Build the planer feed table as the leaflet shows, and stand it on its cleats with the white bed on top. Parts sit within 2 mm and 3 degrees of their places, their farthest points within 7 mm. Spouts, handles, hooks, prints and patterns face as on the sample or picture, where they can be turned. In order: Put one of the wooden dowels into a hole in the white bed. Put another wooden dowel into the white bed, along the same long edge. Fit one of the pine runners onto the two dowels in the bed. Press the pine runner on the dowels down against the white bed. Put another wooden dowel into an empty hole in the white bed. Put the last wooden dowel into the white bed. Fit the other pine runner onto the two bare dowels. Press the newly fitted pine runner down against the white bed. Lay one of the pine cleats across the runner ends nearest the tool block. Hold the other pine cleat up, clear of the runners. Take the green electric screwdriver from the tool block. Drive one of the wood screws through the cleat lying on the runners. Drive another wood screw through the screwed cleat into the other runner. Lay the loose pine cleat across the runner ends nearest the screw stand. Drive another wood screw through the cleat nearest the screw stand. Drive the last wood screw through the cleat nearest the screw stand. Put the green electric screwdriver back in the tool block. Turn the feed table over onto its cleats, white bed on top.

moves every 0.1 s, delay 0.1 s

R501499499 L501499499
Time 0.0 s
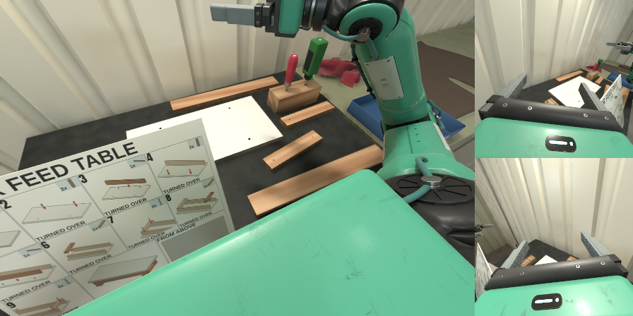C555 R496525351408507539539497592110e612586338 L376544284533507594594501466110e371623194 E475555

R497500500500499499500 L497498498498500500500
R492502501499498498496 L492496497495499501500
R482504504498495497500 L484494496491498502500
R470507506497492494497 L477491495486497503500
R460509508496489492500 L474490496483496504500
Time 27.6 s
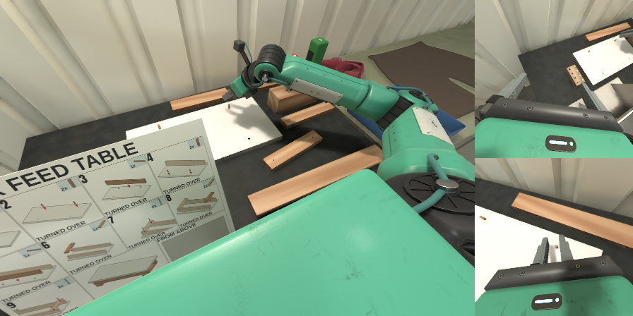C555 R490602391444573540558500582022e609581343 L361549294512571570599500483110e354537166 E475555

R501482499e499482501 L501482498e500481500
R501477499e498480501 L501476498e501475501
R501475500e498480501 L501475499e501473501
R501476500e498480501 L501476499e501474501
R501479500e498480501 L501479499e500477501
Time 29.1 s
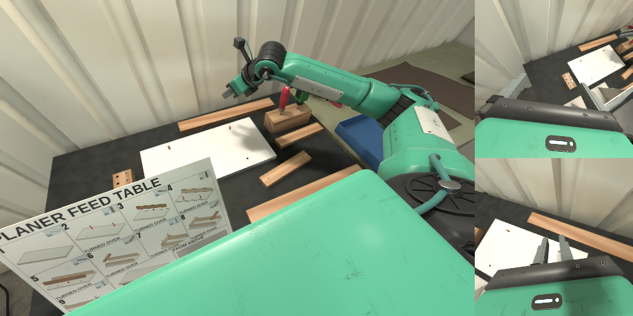C555 R490601391444573540558500582022e609581343 L361548294512571570599500483110e354536166 E475555

R500479499e498480501 L501479498e500478501
R501482499e499481501 L501482499e499480501
R501488499e499485500 L501488499e499486501
hold
hold
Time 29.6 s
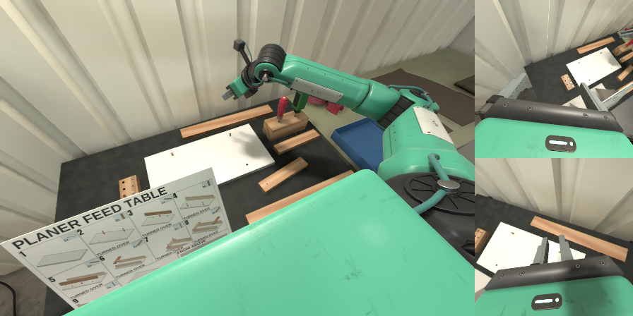C555 R490603391444572540558500582022e609581343 L361549294512571570599500483110e354537166 E475555

hold
hold
R501498499
R501499499501500500503
R499503500502500501500
R497509500504499503509
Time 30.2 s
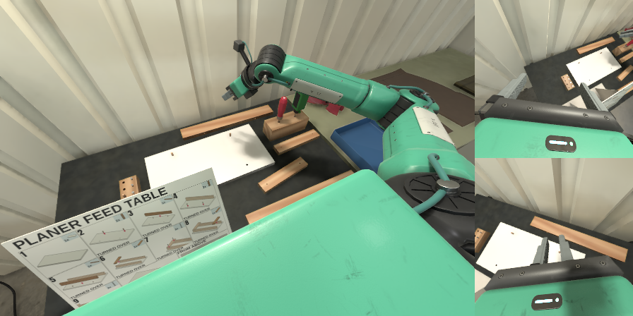C555 R490603391444572540558500582025e609581343 L361549294512571570599500483110e354537166 E475555

R493517501509496505500
R490523502513494506511
R489524504515493506500
R489522505515492506511
R490520506515491504500
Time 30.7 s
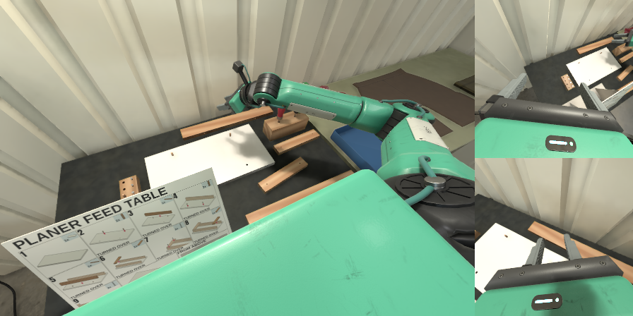C555 R485614393433557548551488585052e610588339 L361549294512571570599500483110e354537166 E475555

R492516507515490501511
R496512511513489498500
R499509514510488495508e497484509
R502508516507487492500
R504509516503487489500
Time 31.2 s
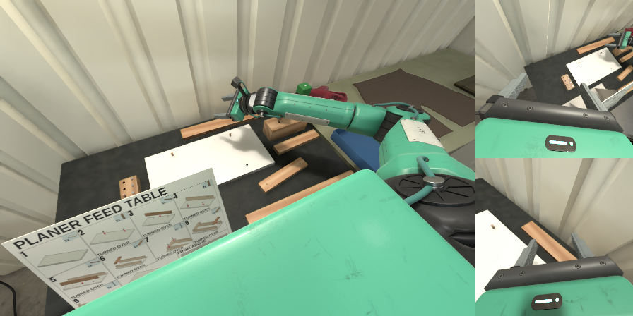C555 R481622399425548545531466589072e609590339 L361550294512571570599500483110e354537166 E475555

R506511515499488488500
R507512514497488487503
R507513512496488486500
R506513511495489486500
R506513510494490486500
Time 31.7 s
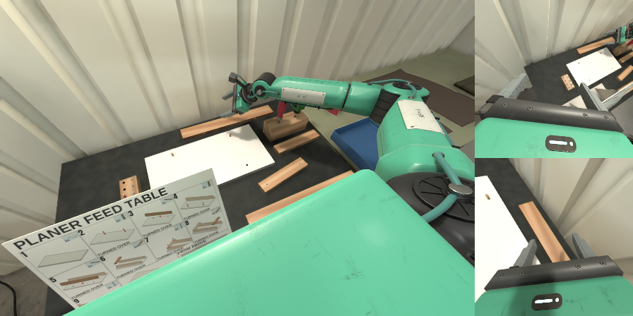C555 R484629407430567526502465594075e604578347 L361550294512571570599500483110e354537166 E475555

R507514509494490486500
R507514509493490486500
R507514508493491487500
R507513508493491486500
R508514508493491486500
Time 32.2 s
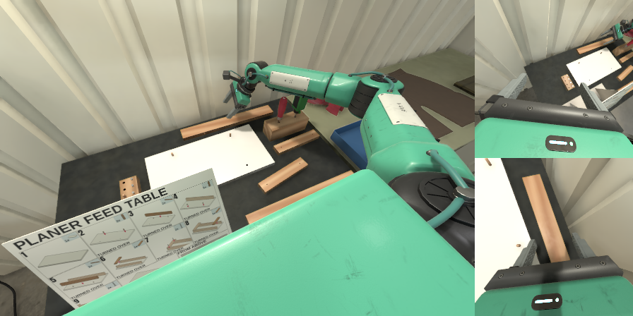C555 R487638413447585505477480595075e591577353 L361550294512571570599500483110e354537166 E475555

R507512507492492487500
R507512506492493487500
R506508504495495490500
R504504502497497494500
hold
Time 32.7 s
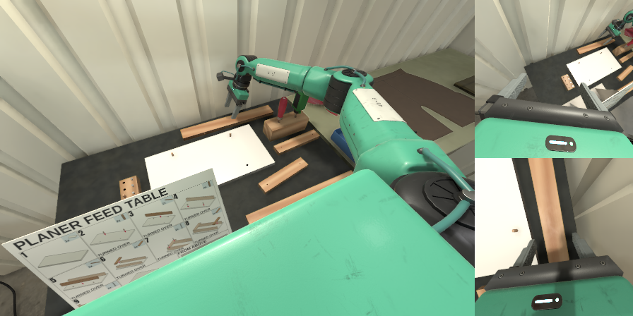C555 R491644416467594488462499592075e575576357 L361550294512571570599500483110e354537165 E475555

hold
hold
R501500500
hold
hold
hold
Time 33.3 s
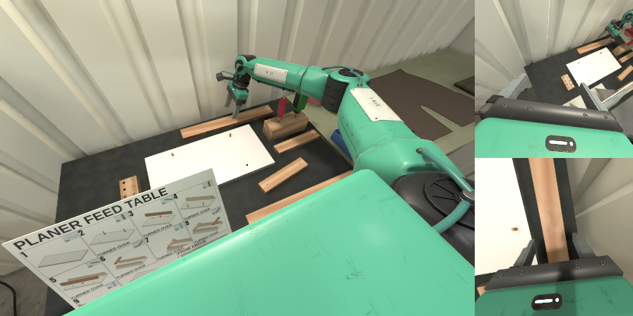C555 R491644417468594487461500592075e573576358 L361550294512571570599500483110e354537166 E475555

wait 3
R501505499500499500497
R501512498500499500495
R501518498
R501522498500500501500
R501522499
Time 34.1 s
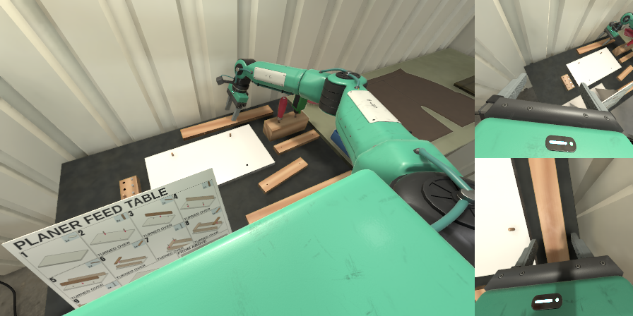C555 R491649416469594486461500592070e572578358 L361550294512571570599500483110e354537166 E475555

R501521499
R500515499
R501510499500500500500
hold
R501500499
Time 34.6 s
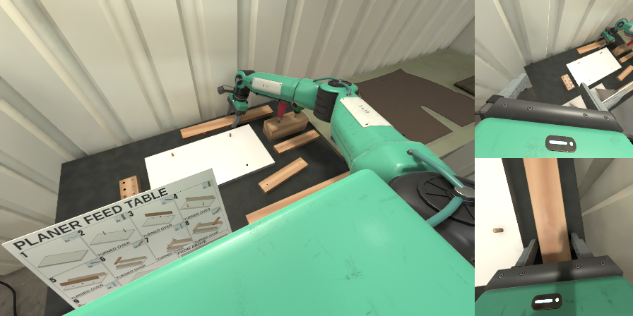C555 R490659416468594486460500592070e569583357 L361550294512571570599500483110e354537166 E475555

hold
R501499499500500500460
R501499499500500500460
R501499499500500500460
R501499499500500500490
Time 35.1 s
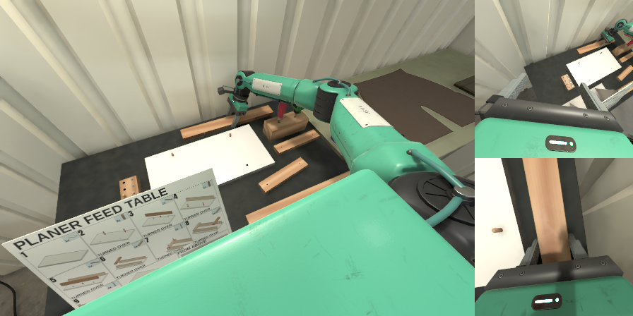C555 R490659416468594486460500592058e569583357 L361550294512571570599500483110e354537166 E475555

R501499499500500500490
R501499500500500500490
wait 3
R501499499
hold
hold
L498494496502498497500
L495489493503497494493
L492487492504496493500e499515498
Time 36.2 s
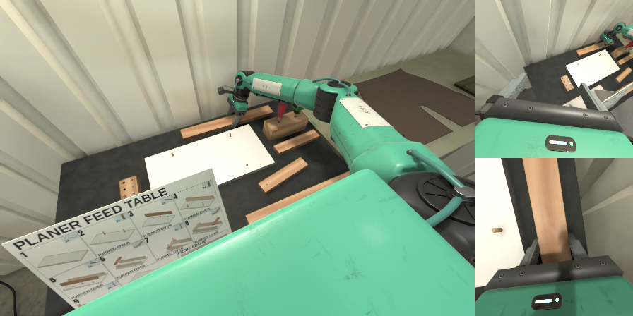C555 R490659416468594486460500592058e569583357 L360548293513569571599497485110e353539165 E475555

L492486492504495492500e504500491
L492485491505495491493
R501494499 L491483490506494489500
R501488499 L489481489507493487495
R500474499501500500500 L492484491508494485500
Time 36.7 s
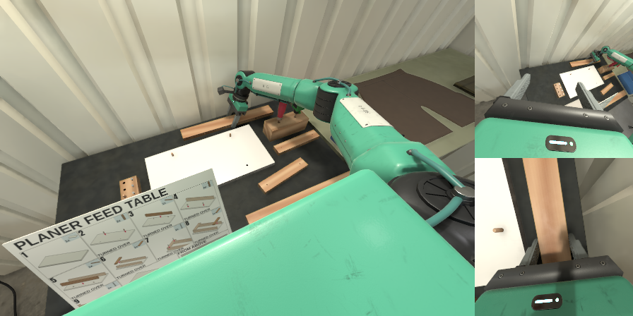C555 R490658416468594486460500592058e569583357 L354540289517559579598480494091e357539159 E475555

R498462496 L497489495508495485494
R493458490504500499500 L506497500509497486500
R487461482508499498500e513478503 L515505505510499486493
R482465474510497498500e512478502 L521512510511501485500
R478468468512495498500e508480502 L525515513511503485493
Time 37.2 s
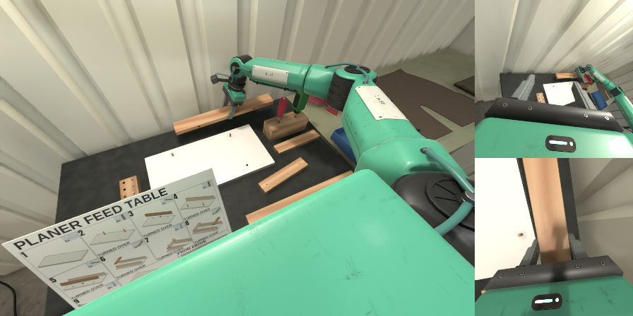C555 R486640411471595495460493591058e576574358 L356538289526538589589454494078e362537152 E475555

R476470463513493498500 L530519516511504486500
R477472462513491498500 L534522519510506487493
R476474461512490499500 L538524522509507488500
R475474460511489499500 L540525524508509489495
R475474460511489501500 L540526526507510491500
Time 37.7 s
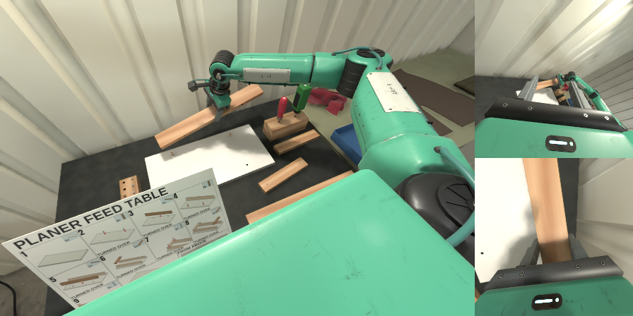C555 R473625390474595514446473580058e579564359 L373551300542513590573436475059e358546157 E475555

R475475461511489503500 L540525526505511493495
R474475460510489504500 L540524527503513495500
R473474460508490505500 L539523528502514496496
R472473460507492508500e485491503 L540523530500515498500e485527554
R471472462506493510500 L539522531498516500500e489524560
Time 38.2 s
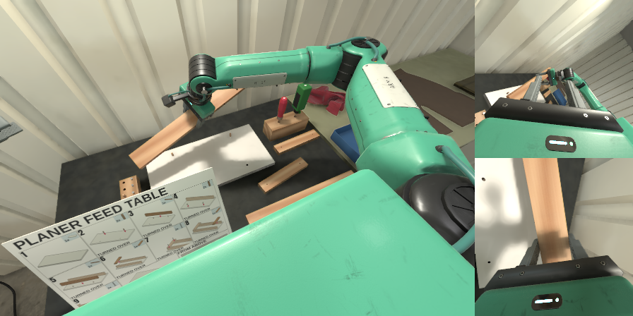C555 R459611369464589526435456562058e573559360 L394565316562500578557431455050e348560178 E475555

R471470462505494511500 L535517529497516503500e492516558
R470470462503496512500 L529513525495516505500
R470468464502498514500 L522507521493515507500
R469467465501499516500 L516503518492514509500
R473470469500500515500 L514501516492513510500
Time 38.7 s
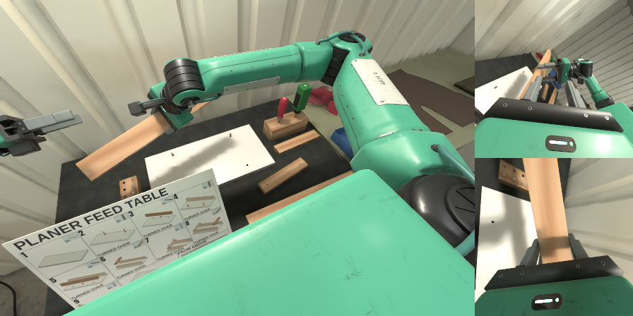C555 R442595349443576529443437553058e563556361 L409573331582512555547430446050e344567207 E475555

R478475475499500512500 L513501516491513510500
R485482482499500508500 L512500516491513510500
R492489490500500505500 L511500515491513510500
R498494495 L510499514492513511500
L510498514492513511500
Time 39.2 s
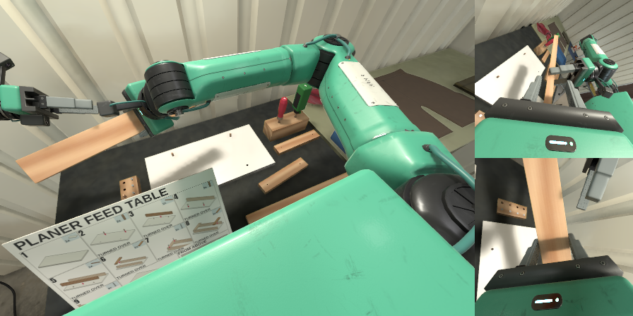C555 R432586338431566529455429554058e555558362 L415574340589535529545429446050e346560230 E475555

R502498499500500501500 L509499514492513511500
L508499513492512510500
L507498510493509508500
L505498505496506505500
L503498501
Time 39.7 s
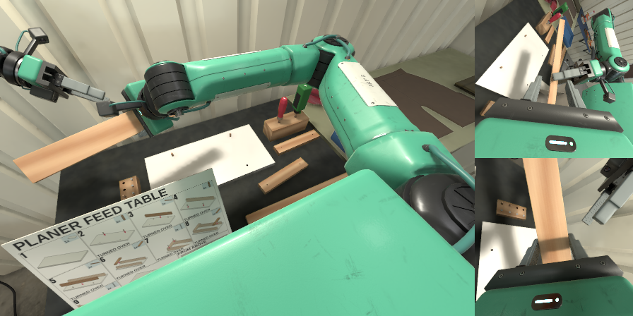C555 R432586338431566529455429554058e555558361 L418573346585552504546429446050e353552251 E475555

L501499499
L500499499500500500500
hold
hold
hold
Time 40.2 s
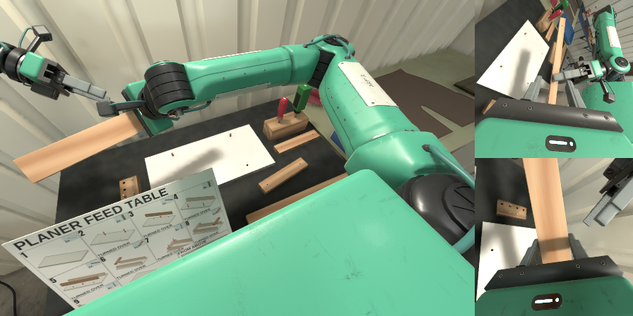C555 R432586338431566529455429554058e555558361 L419573347585552503545429446050e355551254 E475555

hold
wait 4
L505503496500500500496
L508507491500500500488e498501496
L512513486
L514516483500500500495
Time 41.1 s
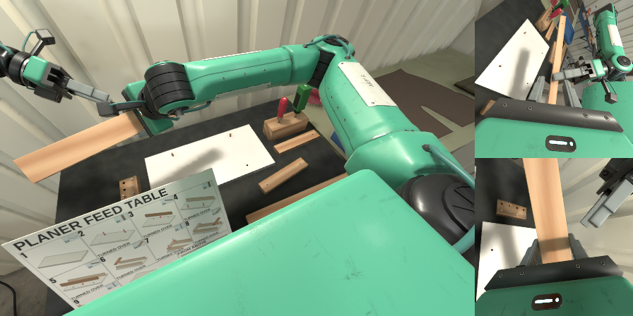C555 R432586338431566529455429554058e555558361 L420575345585552503545429446038e354552253 E475555

L515518482
L515516483
L511512487
L507506492
L504502496
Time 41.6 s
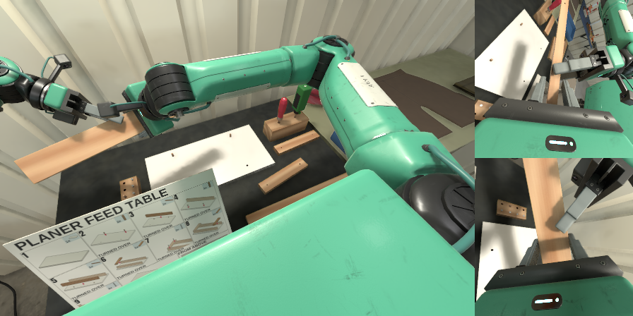C555 R432586338431566529455429554058e555559361 L427584337585552503545429446033e351556247 E475555

hold
hold
L501499499500500500467
L501499499
hold
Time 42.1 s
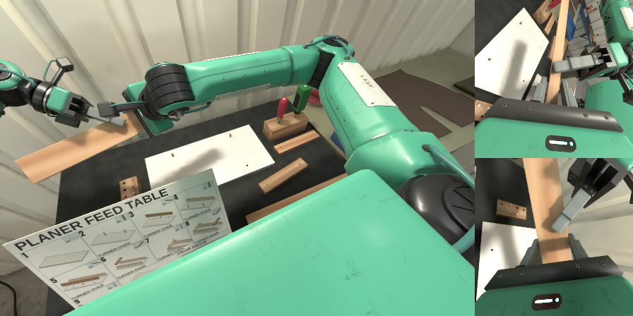C555 R432586338431566529455429554058e555559361 L428585337585552503545429446019e351556247 E475555

hold
hold
hold
R501499499500500500524
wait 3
R503497498
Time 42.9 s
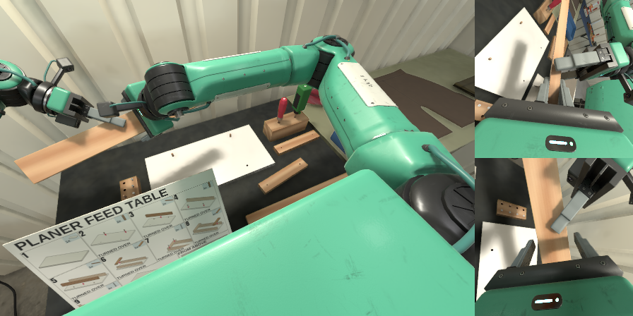C555 R432586338431566529455429554082e555558361 L428585337585553503546429446018e351556247 E475555

R505493495
R511487491
R519482488499500499500
R528484494496501497491 L502499502501500500500
R536492505492502494500e531488498 L504502506503500499500e502502506
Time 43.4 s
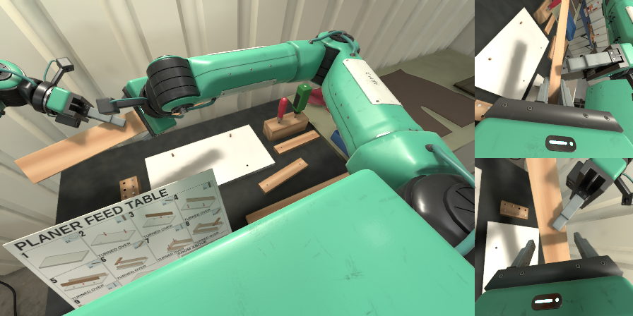C555 R437582335431567528455430555082e557555361 L428585336585553503545429446018e351556247 E475555

R543499515490503491490 L507506514506501498500e506507513
R547504520488503490500 L511511523509501498500
R548509522487505490488 L515517530512501499500
R548515522487506490500 L519523533515501500500
R547519521487508491488 L522526533517502503500
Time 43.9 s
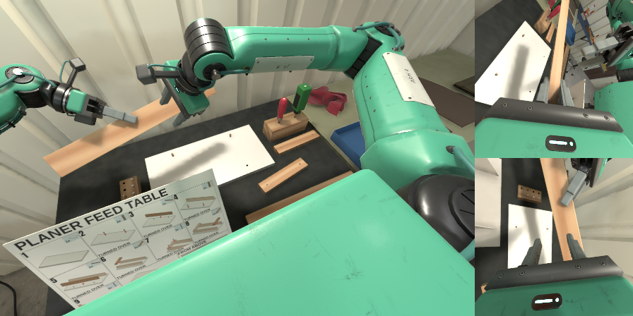C555 R459582343444581518449449569051e578552359 L431591346586550508543436436018e354561254 E475555

R545523519487509492500 L524529530516502505500
R544527518487510493486 L526532526515502507500
R541530517488512494500 L526533523514502509500
R538534516489513496486 L525534521514502510500e518506523
R534536516491513498500e528512485 L525534519513503511500e520505524
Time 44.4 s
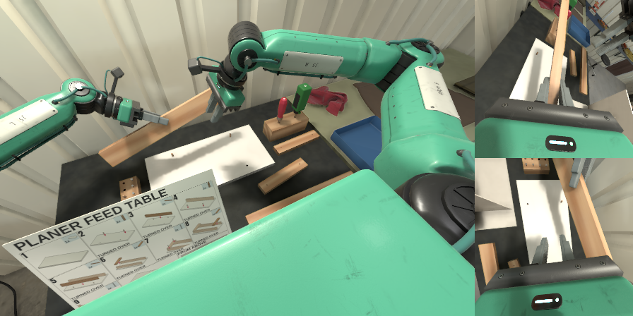C555 R483595354458591505458475587025e598557352 L444608363581555519545461420018e363569267 E475555

R532538516491513500489e526510484 L523534517512503513500
R530538516492513501500 L521532516510504513500
R529538517492512502500 L518532515509504513500
R528535519493511505500 L515531514508504514500
R527531520494510506500 L511528511507504511500
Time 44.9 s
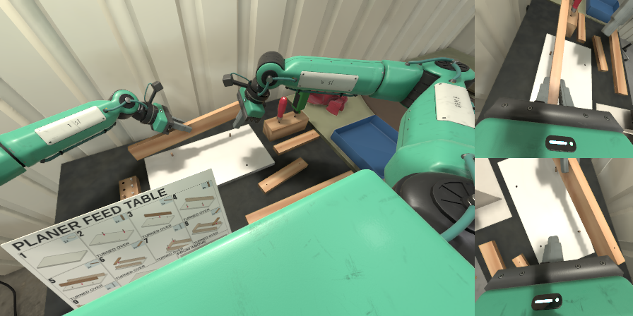C555 R500616364458591499480492598000e613563342 L456627373568568526545489411018e374570279 E475555

R524524518495508506500 L507523506504502507500
R516515513496506505500 L502517501502501503500
R508508507498504503500 L499509499
R503503502 L499504498
R501500500500500500500
